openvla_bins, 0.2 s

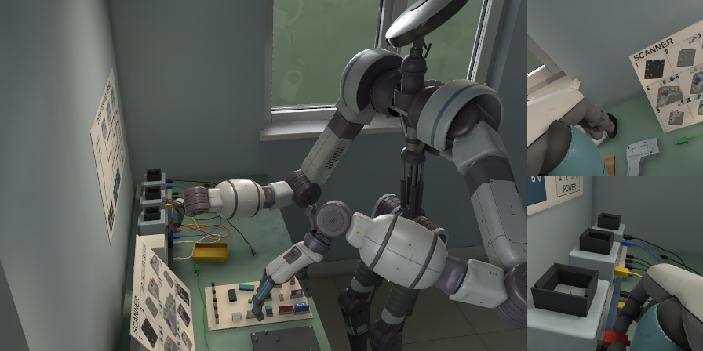R -345 197 1861, -41 79 45, -4 -51 86, 2, tips 24 41 133, 27 72 136, 9 56 79. L 49 309 1213, -1 87 48, 89 -22 40, 119, tips 21 13 152, 30 -130 154, 6 -130 154. Base. Camera 1911, 1 -87 -49

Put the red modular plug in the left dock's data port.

122 129 126 128 128 128 0 128 128 128 128 128 128 128 128 128 128 128 128 128 128 128 255 128 128 128 128 128 128 128 128 128 128 128 128
